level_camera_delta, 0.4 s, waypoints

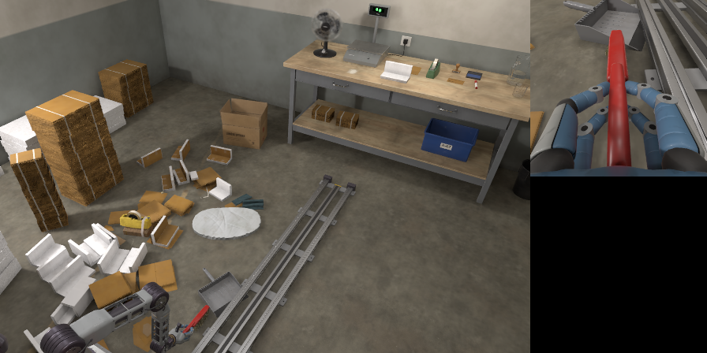R -439 2109 1280, 41 59 70, 86 0 -51, 15, tips 18 -16 146, 18 15 146, -18 4 145, -18 -5 146. Base. Camera 2169, 0 61 79, 100 0 0

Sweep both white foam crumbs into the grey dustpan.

R502498498500503500485t500529485i496458471m500463470r500538471 B500500500
